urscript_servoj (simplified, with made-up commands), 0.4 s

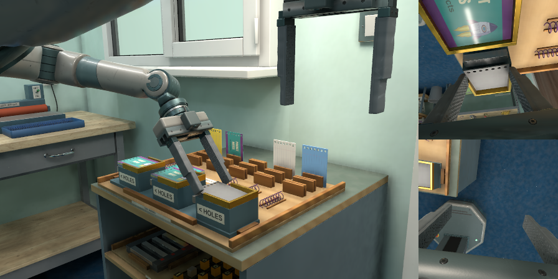R joints 120 46 -107 114 -69 87 -115, 529 -233 290, 0 0 -100, 0 -100 0, 128. L joints 81 43 -96 109 101 -45 146, 559 46 89, -1 -65 -76, 100 -1 -1, 74. Torso joints 709. Base. Camera 42 -500 360, 67 71 -23, 72 -69 -3
right: servoj([2.0984, 0.7984, -1.8639, 1.9931, -1.2049, 1.5138, -2.0112])
right: rq_move(0)
left: servoj([1.4195, 0.7462, -1.6830, 1.9031, 1.7689, -0.7815, 2.5553])
left: rq_move(109)
set_torso([0.709])
set_base([0.000, 0.000, 0.0000])

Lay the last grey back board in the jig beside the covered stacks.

left: servoj([1.4189, 0.7456, -1.6826, 1.9022, 1.7706, -0.7827, 2.5540])
left: rq_move(77)
set_base([0.000, 0.000, 0.0002])
